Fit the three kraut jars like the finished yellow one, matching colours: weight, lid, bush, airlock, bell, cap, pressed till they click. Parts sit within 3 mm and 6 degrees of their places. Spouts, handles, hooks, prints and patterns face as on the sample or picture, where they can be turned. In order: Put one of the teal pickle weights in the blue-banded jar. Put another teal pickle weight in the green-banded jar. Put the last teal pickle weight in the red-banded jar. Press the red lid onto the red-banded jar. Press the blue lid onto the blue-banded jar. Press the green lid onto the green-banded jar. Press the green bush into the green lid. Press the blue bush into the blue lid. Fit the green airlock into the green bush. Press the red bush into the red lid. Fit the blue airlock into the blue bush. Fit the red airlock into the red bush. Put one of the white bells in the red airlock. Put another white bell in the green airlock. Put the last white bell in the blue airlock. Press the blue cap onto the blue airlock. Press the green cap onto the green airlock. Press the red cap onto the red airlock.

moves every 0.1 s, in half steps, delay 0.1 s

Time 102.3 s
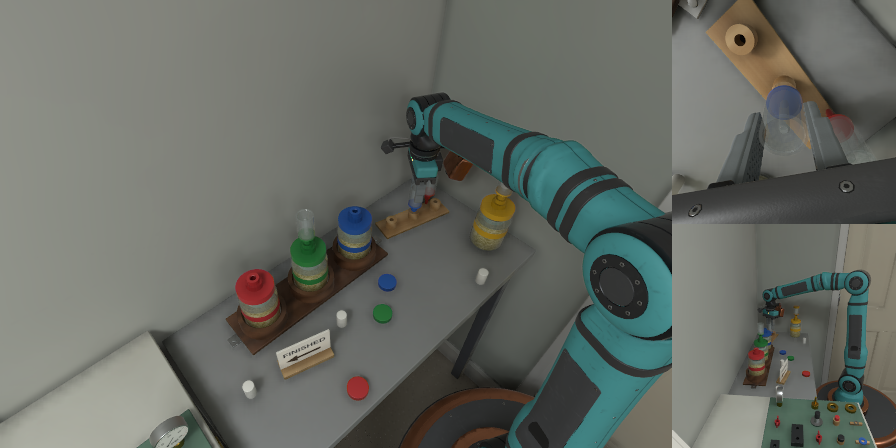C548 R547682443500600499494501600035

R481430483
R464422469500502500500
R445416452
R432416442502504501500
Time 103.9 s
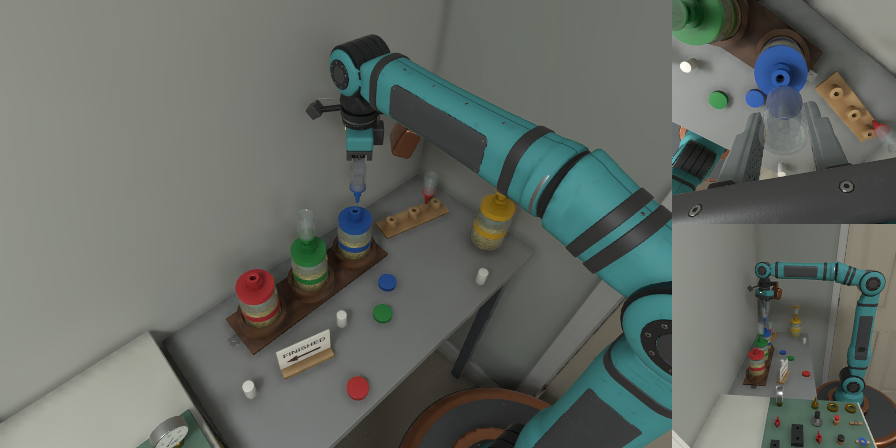C548 R507641411500600500502500600035

hold
hold
hold
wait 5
R501512498
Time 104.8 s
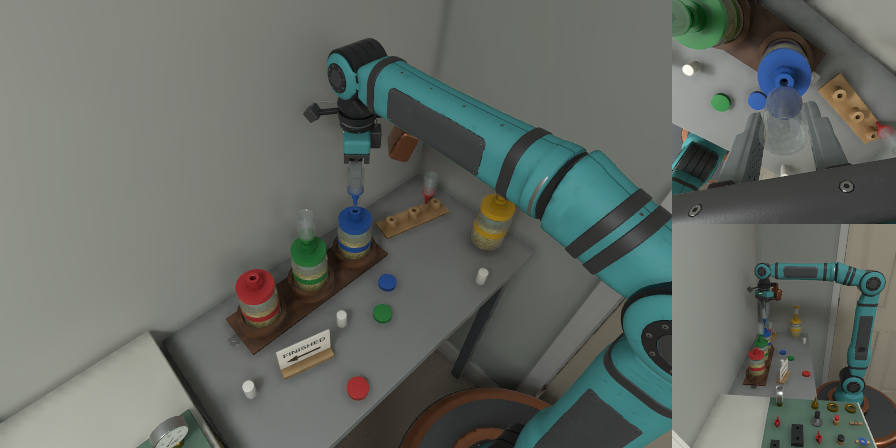C548 R507642411500600500503500600035

R501524498
R502534496
R502532496
R502528496
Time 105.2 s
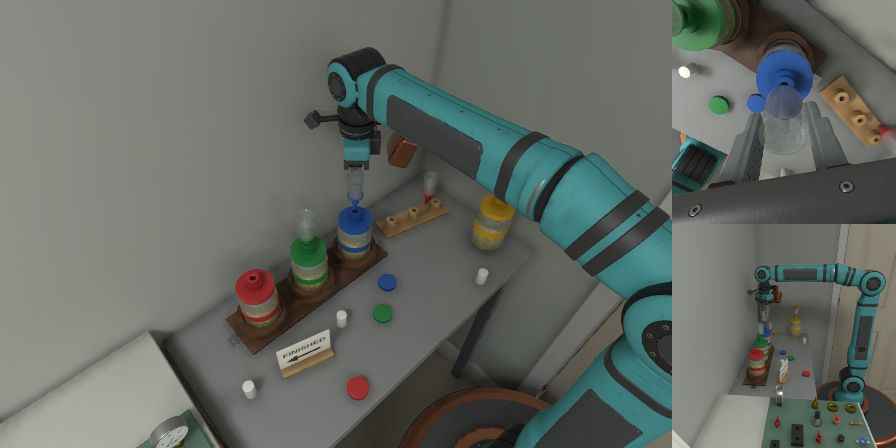C548 R507647411500600500503500600035

R501528498
R501528498
R501528498
R501526498
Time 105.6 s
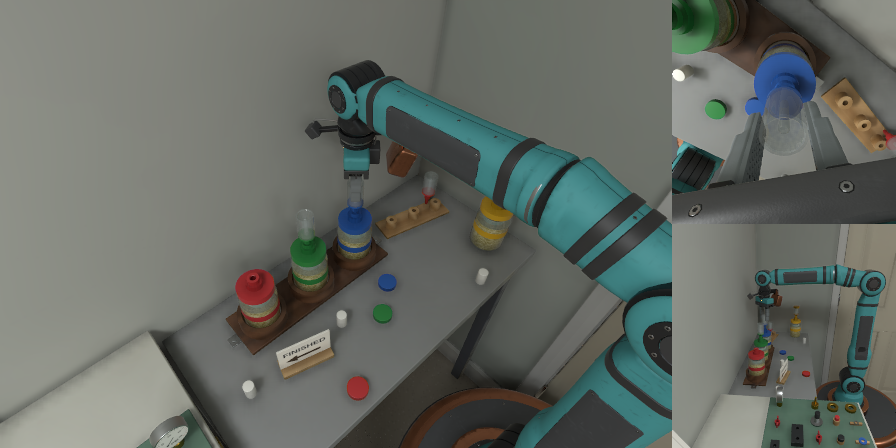C548 R507652411500600500503500600035

R501526498
R501528498
hold
hold
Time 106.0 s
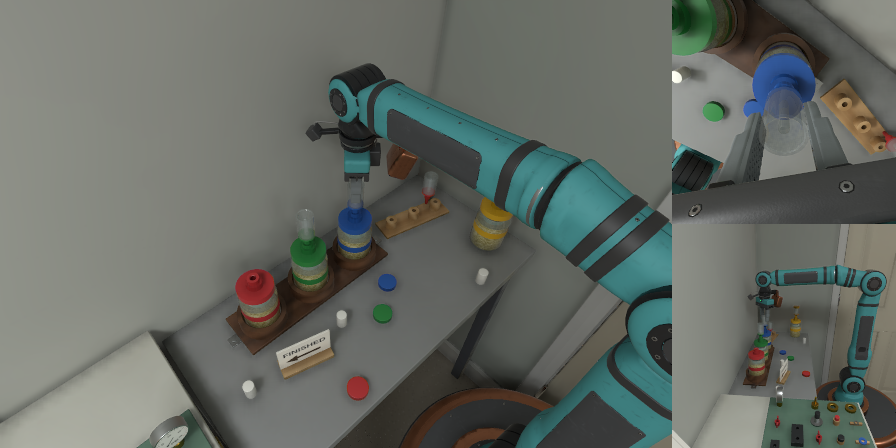C548 R507652411500600501503499600035

R501510498
R501496498
R501494498
hold
hold
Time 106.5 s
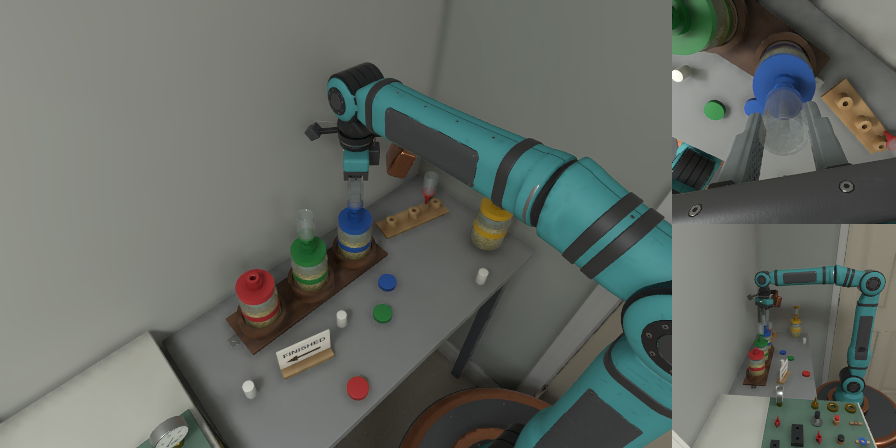C548 R507652411500600500503500600035

hold
hold
R502496496500500500518
R502498496
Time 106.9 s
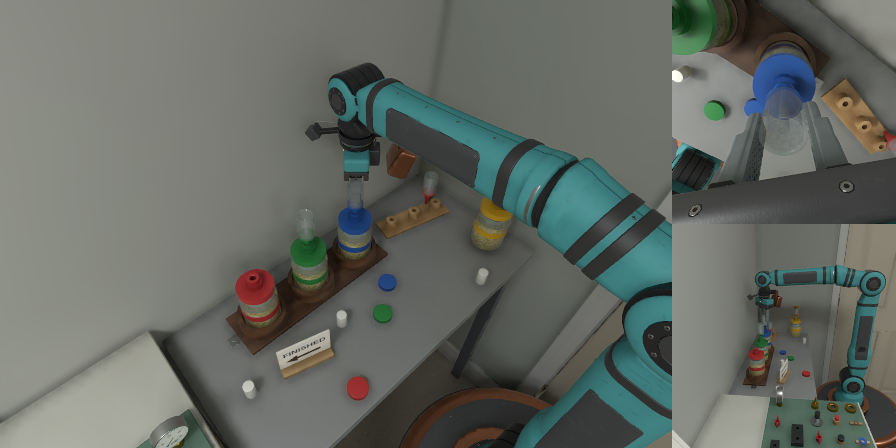C548 R507652411500600500503500600035

hold
hold
hold
hold
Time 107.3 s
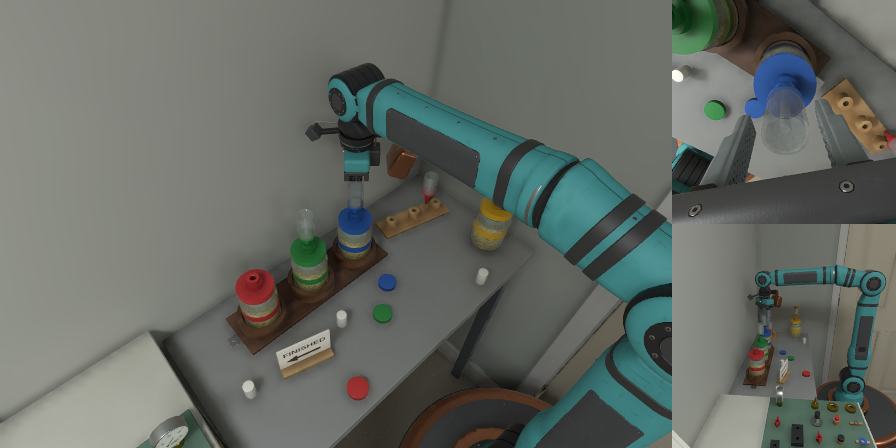C548 R507652410500600500503500600053

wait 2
R501484498
R501468498
R503450499
R506444501500504500500
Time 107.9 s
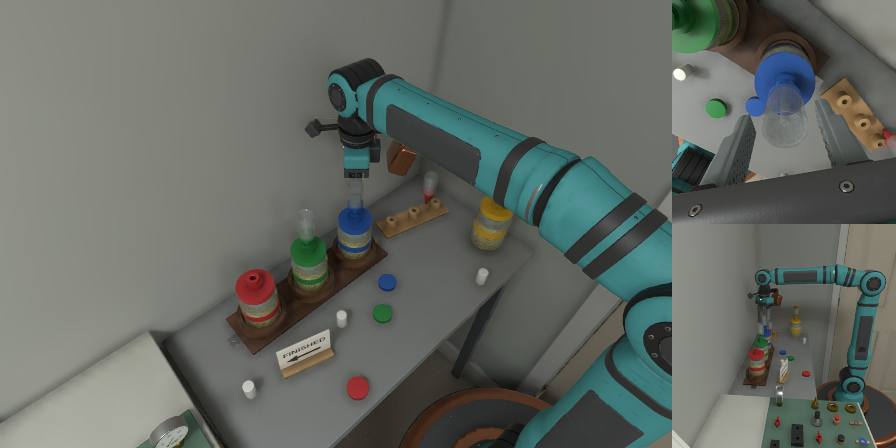C548 R507648410500600500503500600053

R521454507500514500500
R539472515500524500500
R563496526500534500500
R581514534500540500500
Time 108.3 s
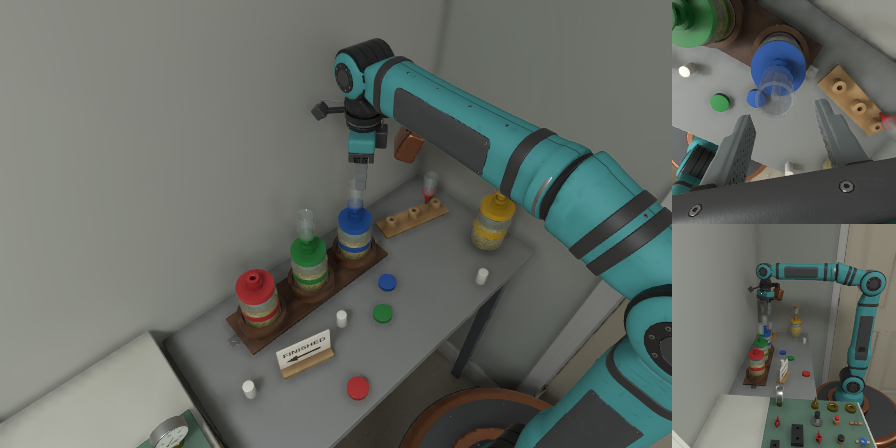C548 R511642412500600500512500599053

R592530538500544500500
R595536542500546500500
R593540547500544500500
R590542555501544498503
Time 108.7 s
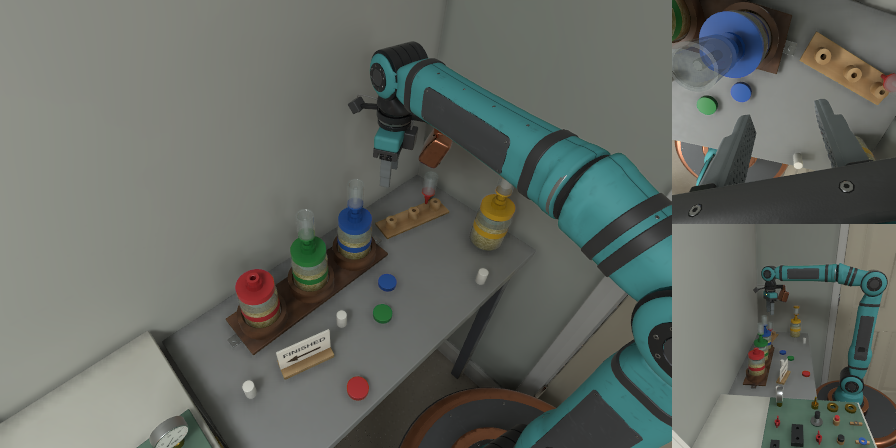C548 R529648421499600499541501591053

R586544564501542498500
R580542572501542498500
R573540578501540498500
R568540584501538498500
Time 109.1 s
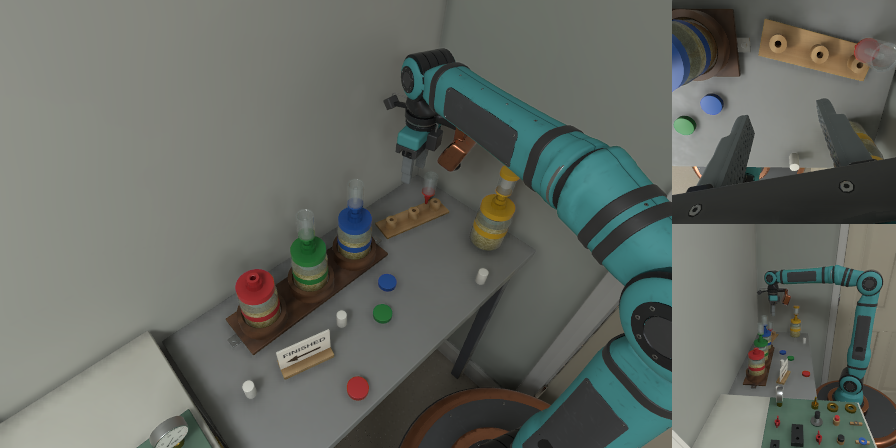C548 R543656433500600499563501578056

R563542586503538499500
R560544587502538501500
R554550581500538500500
R546554570501536498500
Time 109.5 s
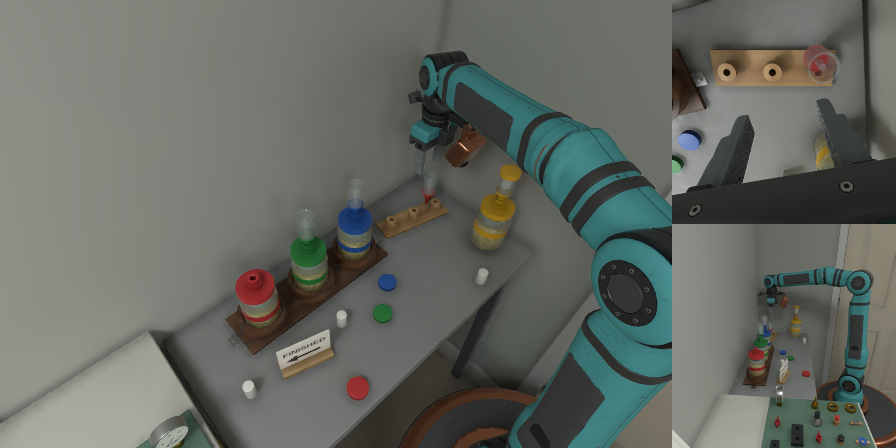C548 R554664449499600499579501561056

R531550549501530498500
R517538525503522499500
R508520508
hold
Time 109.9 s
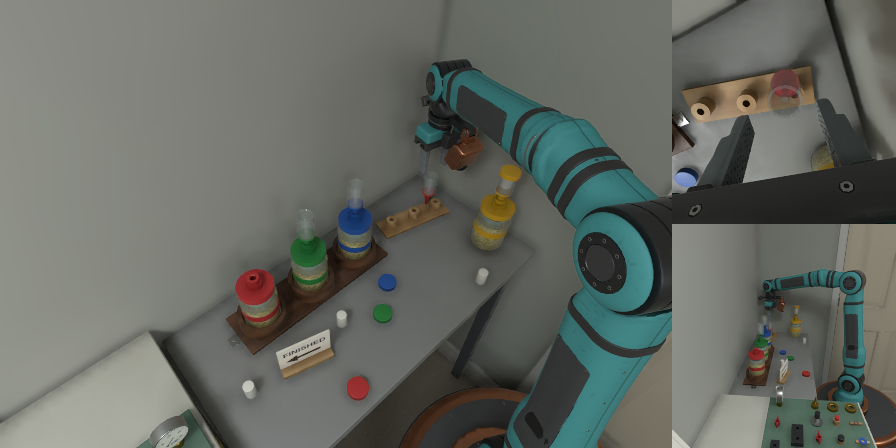C548 R558672456500600500587500549056

R501500498500502500500
hold
hold
R499508497
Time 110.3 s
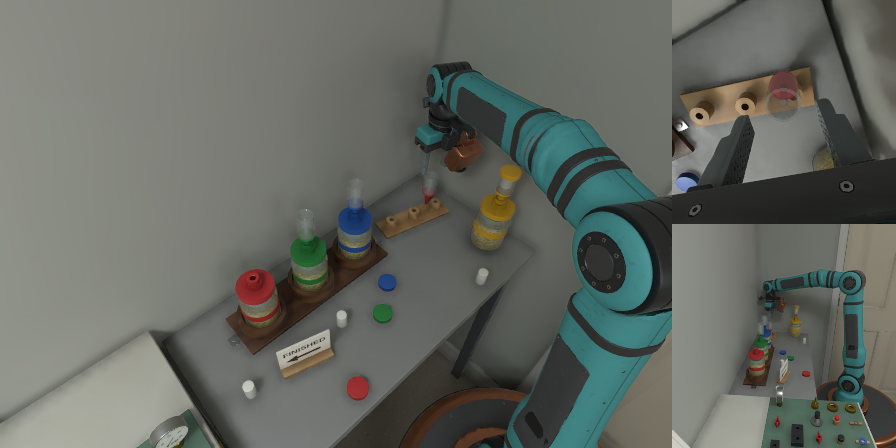C548 R558673456500600500588500548056

R499524497
R499546497
R500560500
R501554498
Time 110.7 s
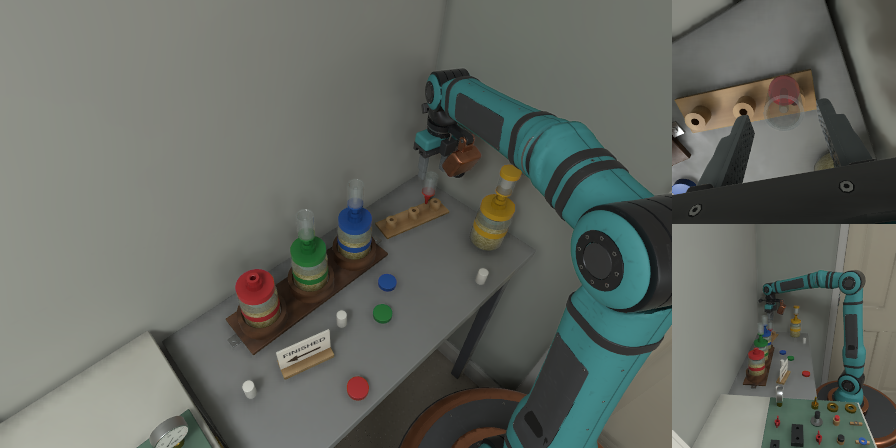C548 R558679456500600500588500548056

R501540498
R500518496
hold
hold
